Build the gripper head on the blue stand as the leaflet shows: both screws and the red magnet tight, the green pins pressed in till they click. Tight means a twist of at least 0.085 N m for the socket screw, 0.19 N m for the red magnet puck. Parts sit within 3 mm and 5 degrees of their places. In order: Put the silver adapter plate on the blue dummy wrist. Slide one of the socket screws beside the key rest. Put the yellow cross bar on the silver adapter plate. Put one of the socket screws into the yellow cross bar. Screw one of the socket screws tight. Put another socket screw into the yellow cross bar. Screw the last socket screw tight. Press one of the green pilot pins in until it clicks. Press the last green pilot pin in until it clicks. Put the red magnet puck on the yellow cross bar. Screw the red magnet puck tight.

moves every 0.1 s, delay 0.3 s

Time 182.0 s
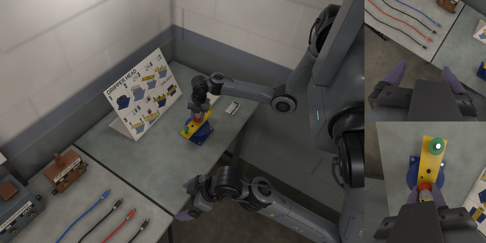C550 R520755469500600500407500537034e604694442 L501707341445583513524500597094e610691302

R501500500500552500500
R501500500500552500500
R501500500500552500500
R501500500500552500500
R501500499500552500500
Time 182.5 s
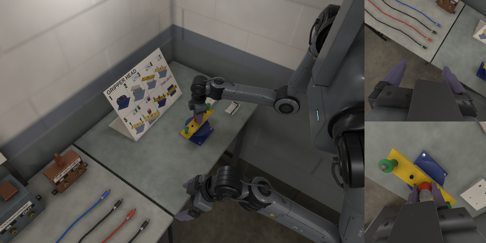C550 R520755469500600500482500598034e606694440 L501707341445583513524500597094e610691302

R501500499500552500500
R501500499500552500500
R501500499500553500500e490497501
R501500499500553500500
R501500499500552500500
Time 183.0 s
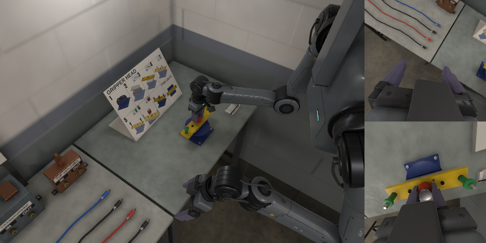C550 R520755469500600500580500560034e604694440 L501707341445583513524500597094e610691302

R500500499500552500500
R500500499500552500500
R500500499500552500500
R500500499500552500500e489497498
R500500499500552500500e495499499
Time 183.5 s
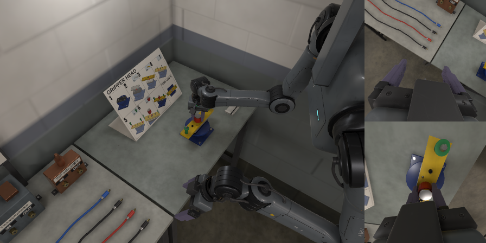C550 R520755469500600500593500463034e597692440 L501707341445583513524500597094e611691302

R500500499500553500500e499499500
R500500499500554500500e501500501
R501500500500554500500e501500501
R502500500500554500500e500500499
R501500499500551500500e499500499
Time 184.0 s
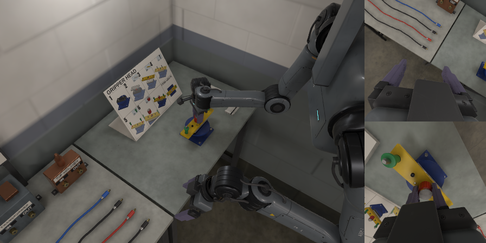C550 R520755469500600501520501402034e594691439 L501707341445583513524500597094e611691302

R501500499500531500500
R501500499500512500500
hold
hold
R500500500500517500500e499499500
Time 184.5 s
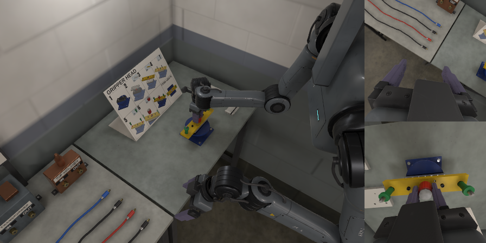C550 R520755469500600500445500416034e594691439 L501707341445583513524500597094e611691302

R500500500500533500500e496499499
R500500500500539500500e494498498
R500500500500538500500
R500500500500523500500
R500500500500508499500
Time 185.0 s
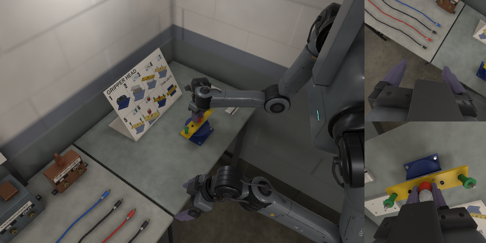C550 R520755469500600500427500432034e593691439 L501707341445583513524500597094e611691302

hold
hold
R500500501500501500540
R500500501500501500540
R500500501500501500540
R500500500500501500540
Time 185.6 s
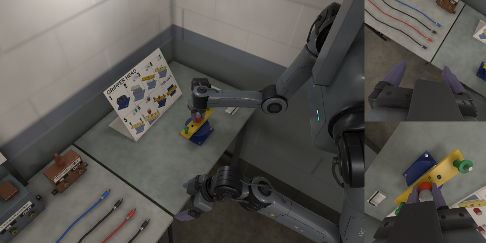C550 R520755469500600500408500461034e591690437 L501707341445583513524500597094e611691302

R500500500500501500540
R500500500500501500540
R500500500500500500531
hold
hold
hold
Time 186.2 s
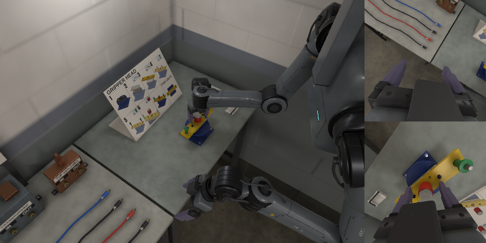C550 R520755469500600500407500462074e590690437 L501707341445583513524500597094e611691302

hold
hold
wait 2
R500498500 L500498500
R500492500e502492501 L500492500e500492500
R499484500e501483500 L500483500e500483500
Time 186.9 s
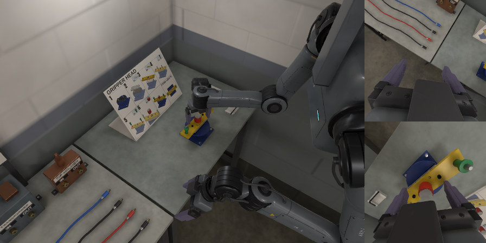C550 R520755469500600500408500462093e590690437 L501707341445583513524500597094e611691302

R499477500e501479503 L500477500e499479500
R500474500e501480509 L500475500e497480499
R501477501e501480506 L500477501e498480499
R500480500e500480500 L500480500e500480500
R500482499e500480498 L500481499e501480501
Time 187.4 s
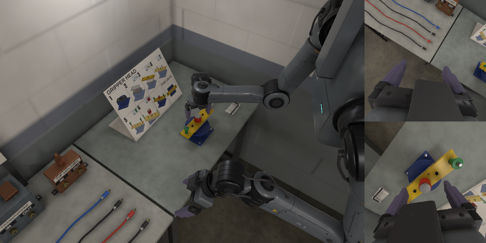C550 R520745469500600500408500462093e591682440 L501697341445583513524500597094e610682301

R500485500e499480492 L500485500e503480502
R501493500e498486490 L500493500e503486501
Re499495495 Le502495500
R500500500
hold
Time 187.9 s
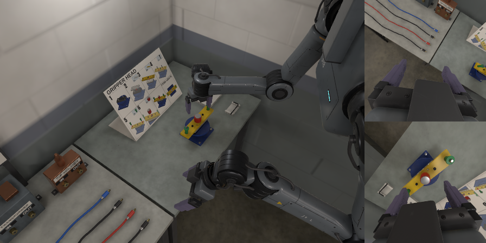C550 R520736469500600500408500462093e591673439 L501689341445583513524500597094e610673302

hold
hold
hold
hold
hold
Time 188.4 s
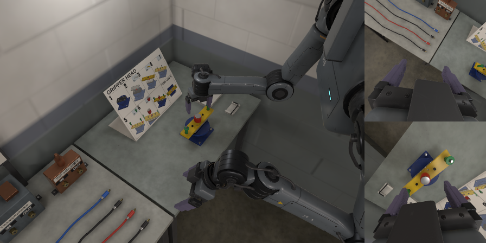C550 R520736469500600500408500462093e591672438 L501689341445583513524500597094e611672302

hold
hold
hold
hold
hold
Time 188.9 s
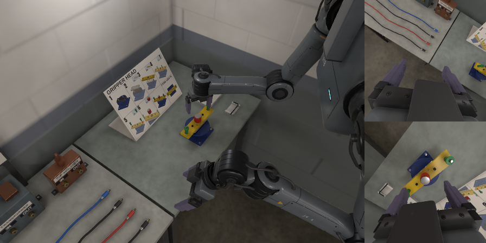C550 R520736469500600500408500462093e591672438 L501689341445583513524500597094e611672302

done
